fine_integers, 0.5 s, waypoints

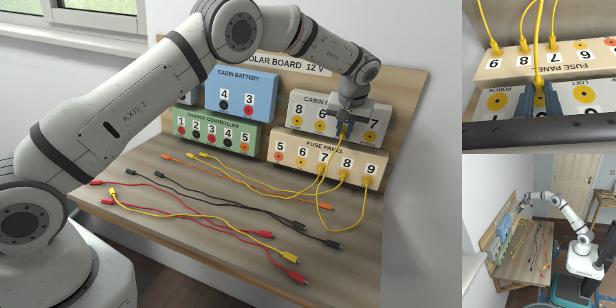R 779 -282 208, 42 7 -91, -14 99 1, 15. Camera -70 -435 547, 75 47 -48, 55 -83 6
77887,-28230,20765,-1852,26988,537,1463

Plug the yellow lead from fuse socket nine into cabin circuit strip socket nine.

80436,-27840,20780,-1850,26987,536,0
